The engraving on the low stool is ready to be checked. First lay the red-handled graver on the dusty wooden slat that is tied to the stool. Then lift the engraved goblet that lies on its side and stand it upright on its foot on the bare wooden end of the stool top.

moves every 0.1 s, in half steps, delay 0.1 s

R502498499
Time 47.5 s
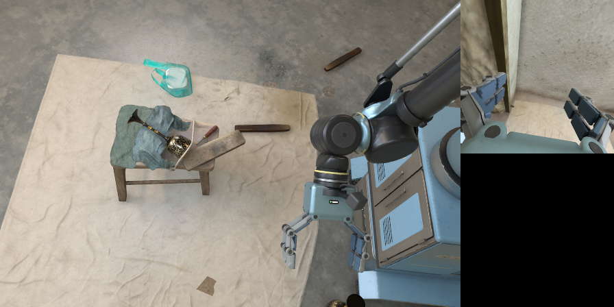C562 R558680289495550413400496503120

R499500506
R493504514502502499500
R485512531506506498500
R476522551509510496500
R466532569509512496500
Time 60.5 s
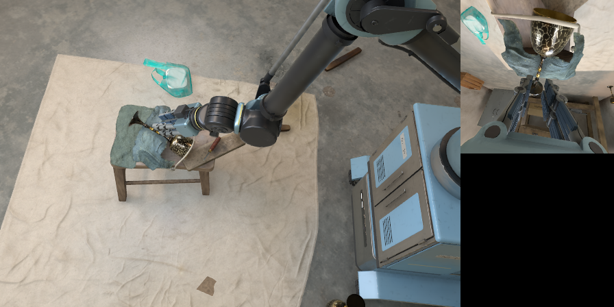C562 R470746406436571530458501409027

hold
R498504501
R495512503497500499500
R493526504499498498500
R492536505499498498500
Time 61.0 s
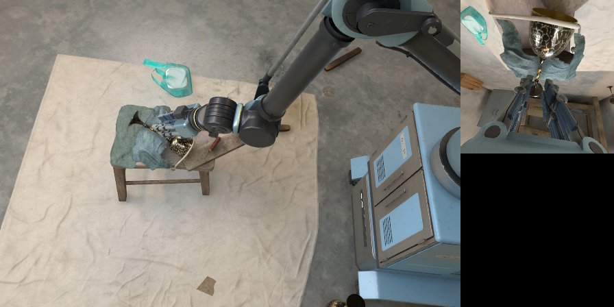C562 R469749406436571529459500409027

R492540503499498498500
R494536502
R498524501
R500512500
hold
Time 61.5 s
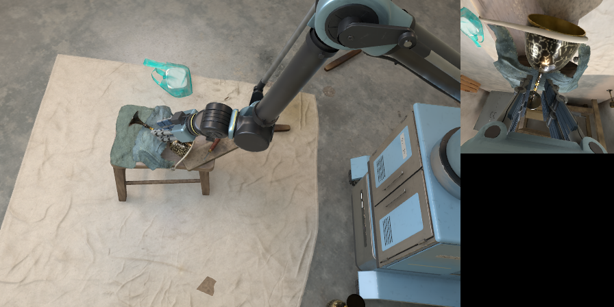C562 R468757407436572528460500409027

hold
hold
R501502502
R501504502
R500504500
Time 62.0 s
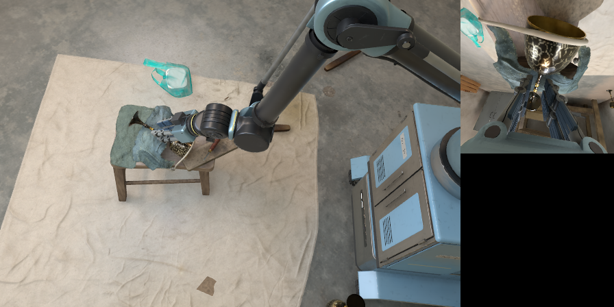C562 R468758407436572528460500409027

hold
hold
R502498499500500500474
hold
hold
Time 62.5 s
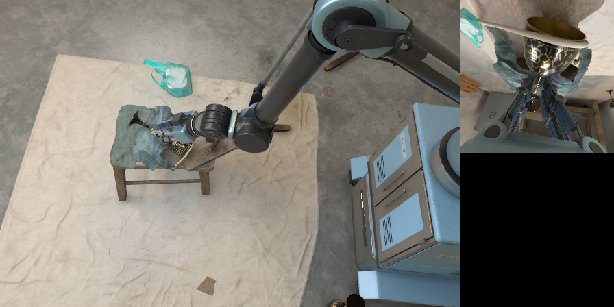C562 R468759407436572528460500409008

R501496502
hold
hold
hold
R496494500
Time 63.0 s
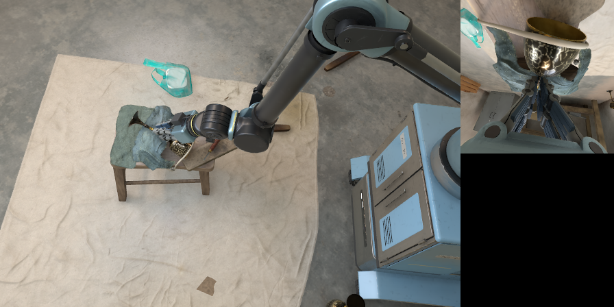C562 R468758407436572528460500409008

R491490504
R489488505
R492488505
R495492503
R498494501
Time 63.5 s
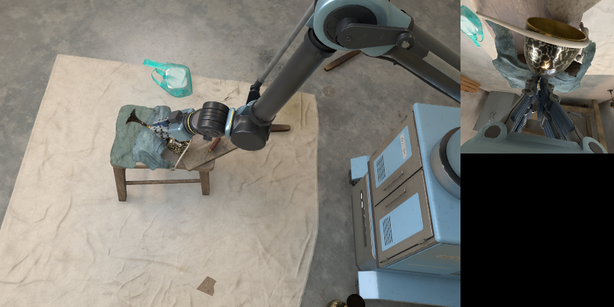C562 R465757408436572528460500409008

hold
hold
R502496499500496500500
R502494499500490500500
R503494501500480500500
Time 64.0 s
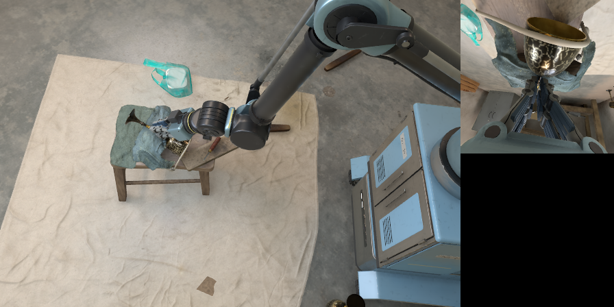C562 R465757408436572526463500407008

R503494501500472500500
R503494501499468503500
R502492499500466507500
R503492501501464509500
R503492501502464511500
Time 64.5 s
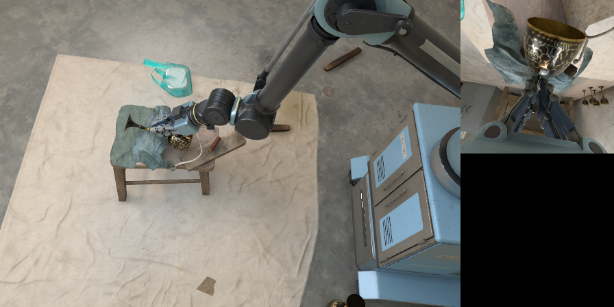C562 R466756407429570509487500401008

R506492501500466512500
R506492501498466511500
R504492502498466511500
R504492502499468510500
R503494501498476508500
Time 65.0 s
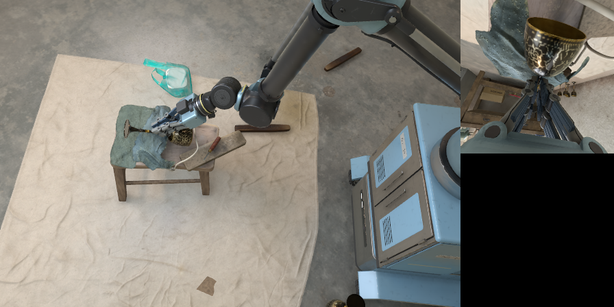C562 R466755407423562484520500402008

R503494501499484506500
R503496501499492503500
hold
hold
R500496500
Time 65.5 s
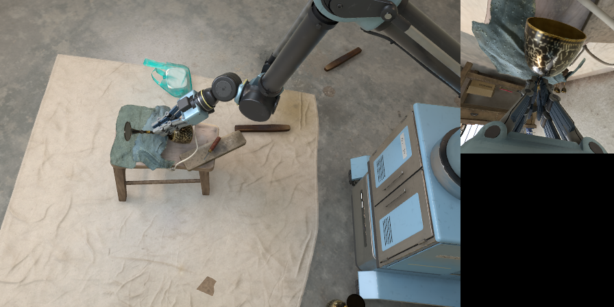C562 R467755408423560478527500404008

hold
hold
hold
hold
hold
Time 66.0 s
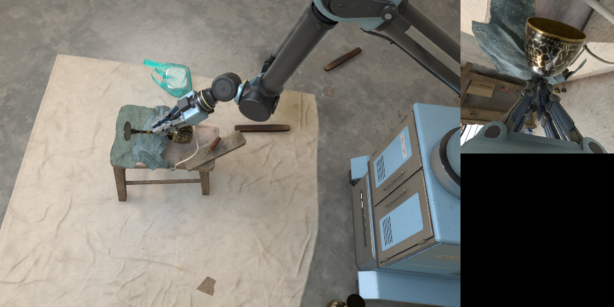C562 R467755408423560478527500404008

hold
hold
hold
R503492501503498498500
R507486500509496492500
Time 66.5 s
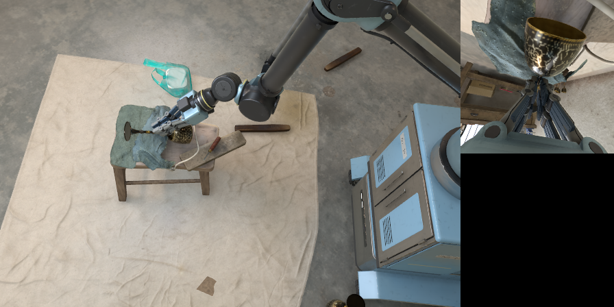C562 R467755408423561478527500404008

R513474501517492486500
R516464502523488480500
R521456503526488478500
R525452503530488476500
R527450504530488476500
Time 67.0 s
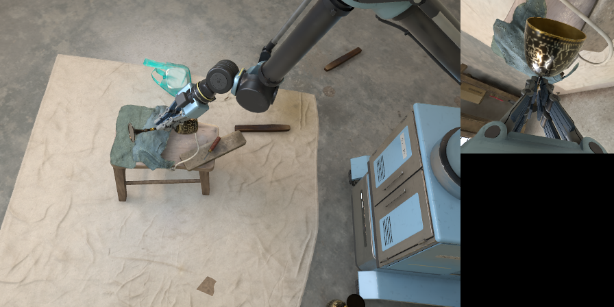C562 R470747408436575484537512408008

R527450504529486474500
R527452504529486474500
R527452504530486476500
R527458504530488476500
R527464504530488476500
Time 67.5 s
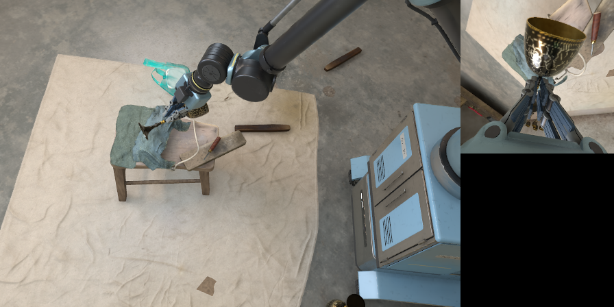C562 R478735409459591502554526420008

R527476504530486476500
R527486504530486476500
R529496505530488476500
R529500505529488474500
R529504505529486474500
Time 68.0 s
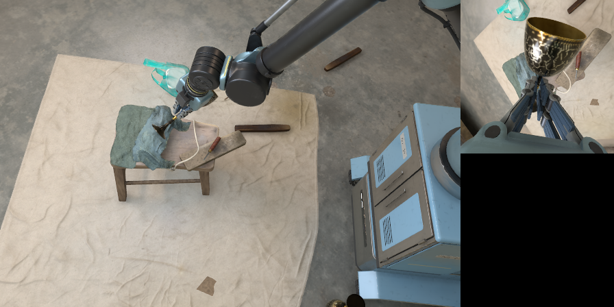C562 R485732411478595522569531435008

R528506506530486473500
R530506506531486475500
R530506506530486476500
R530508506529486474500
R530510506530488473500
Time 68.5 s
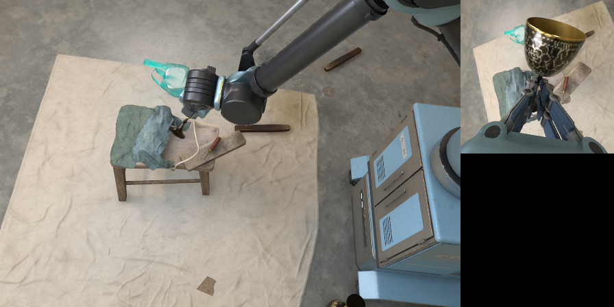C562 R492734413493590543582530451008

R530514506530488473500
R530520506530486476500
R525528505529486474500
R519532504529488474500
R514536503530488473500
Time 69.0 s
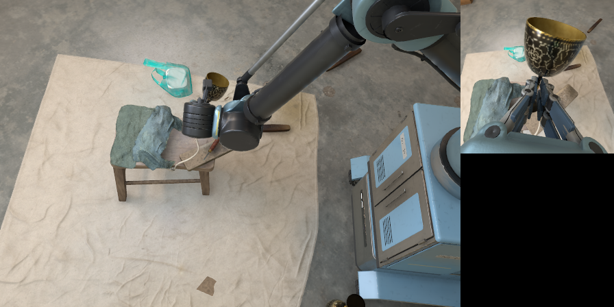C562 R499739415506576565593520468008

R510536501531486475500
R506536498530486476500
R503536498527488475500
R504532500522490479500
R503526501517492486500
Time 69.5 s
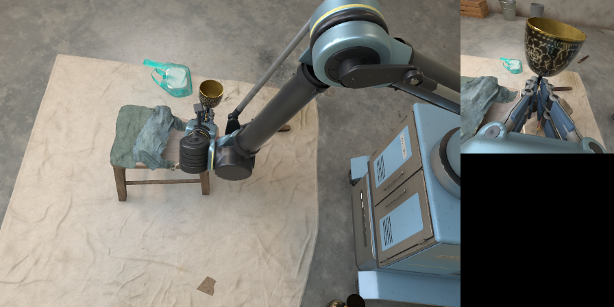C562 R501748415512554583598504483008

R503516501510496493500
R500510500
hold
R500498500500500500500
hold
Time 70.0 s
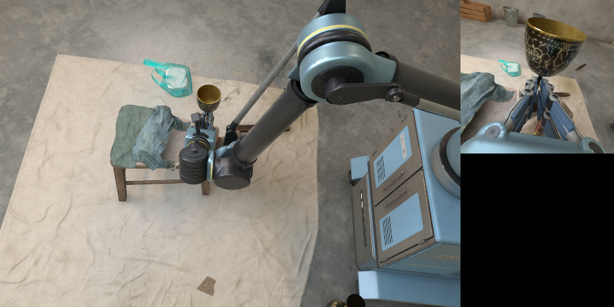C562 R501752415513549586599501485008

hold
R502500499502500499500
R502506499
R499514498503500501500
R499520498503500501500
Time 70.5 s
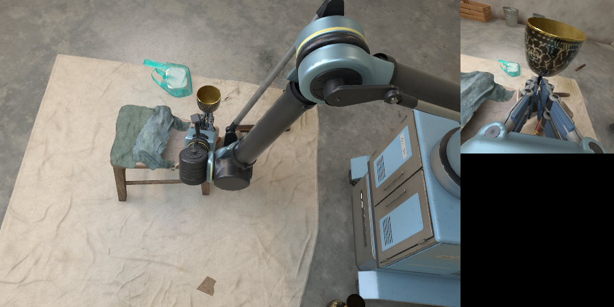C562 R501754415513548587599500485008

R499520498504500500500
R500516500
R500508500
R502502499
hold
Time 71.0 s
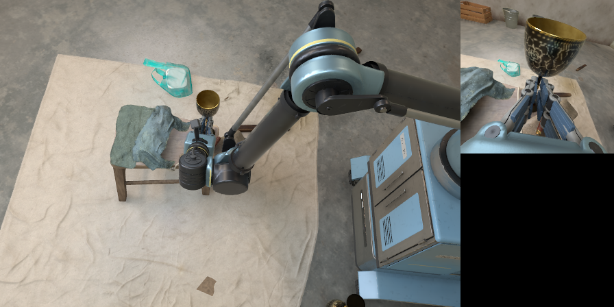C562 R501758415513546588599500485008

R500498500
hold
hold
R500498500500500500528
hold
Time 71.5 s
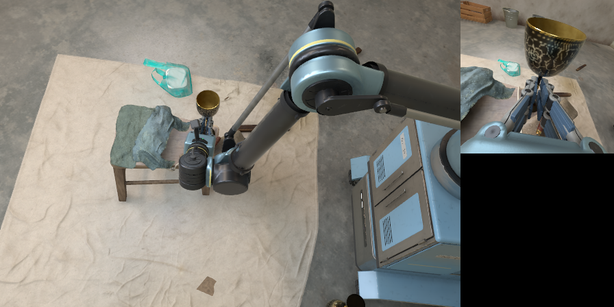C562 R501758415513546588599500485011

hold
hold
hold
hold
R500494488
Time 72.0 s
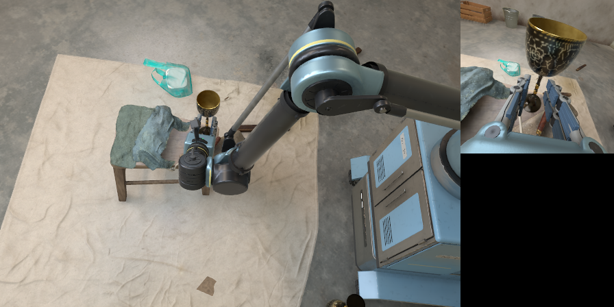C562 R501758415513546588599500485036

R498490475
R495482451
R491474432
R489470421
R490472423
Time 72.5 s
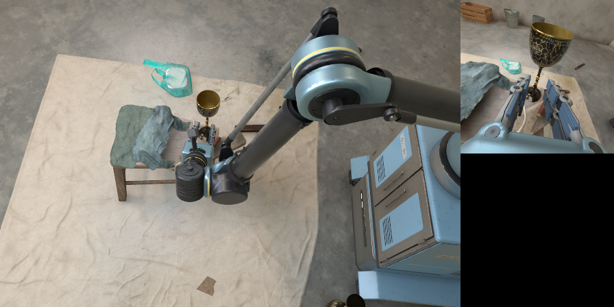C562 R500754403513546588599500485036

R494480442
R496488464
R499494484
hold
hold
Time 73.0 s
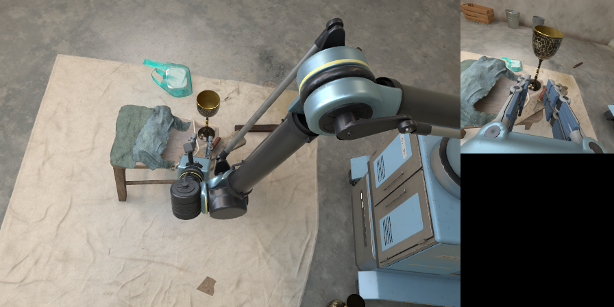C562 R498751392513546588599500485036

hold
hold
hold
hold
R500496500
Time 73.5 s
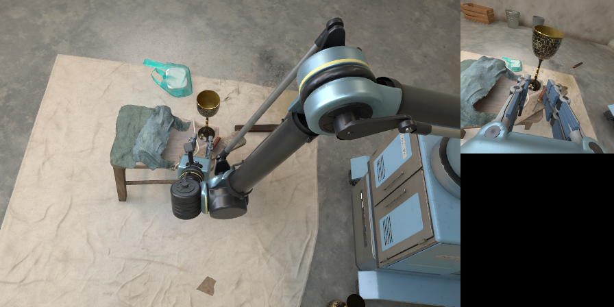C562 R498751392513546588599500485036

hold
hold
hold
hold
hold
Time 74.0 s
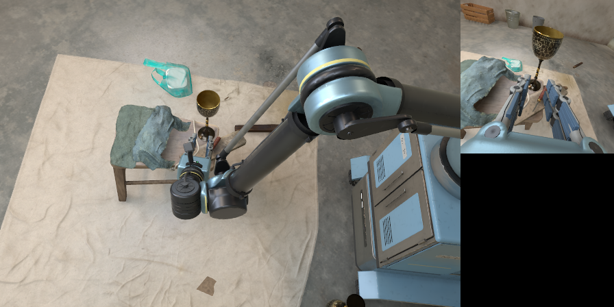C562 R498751392513546588599500485036

hold
hold
hold
hold
hold
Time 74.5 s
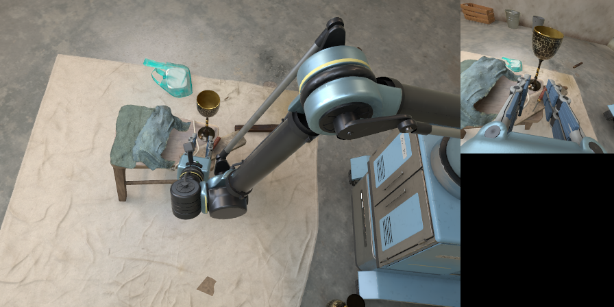C562 R498751392513546588599500485036

done
